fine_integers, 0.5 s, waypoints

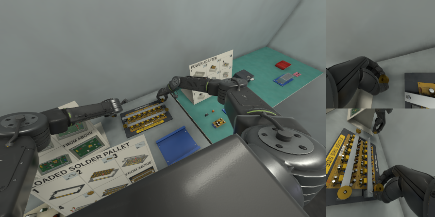R 579 -224 877, 0 0 -100, 54 84 0, 18, tips 12 24 104, 20 53 104, 5 56 105, -9 36 47, -18 35 42. L 591 126 882, 3 2 -100, -75 -66 -3, 18, tips 13 -23 104, 19 -54 105, 5 -52 105, -8 -36 47, -18 -35 43. Base. Camera 121 -29 1499, 52 -23 -83, -40 -92 0
57921,-22401,87723,8763,30132,19,1755,1240,2392,10444,2003,5263,10436,527,5550,10460,-873,3610,4669,-1845,3516,4249,59065,12617,88193,-28360,12926,-255,1771,1314,-2260,10434,1919,-5367,10545,451,-5214,10534,-817,-3550,4741,-1831,-3467,4288,0,0,0

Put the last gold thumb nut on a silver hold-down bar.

57861,-22417,87655,8764,30132,27,292,1371,4327,9821,1829,4468,10175,519,4511,10049,-883,3629,4640,-1805,3488,4278,57092,7586,87793,-29836,9845,45,358,1550,-5084,9290,1729,-3829,10016,434,-3772,9874,-818,-3638,4652,-1778,-3390,4346,-4,-2,1
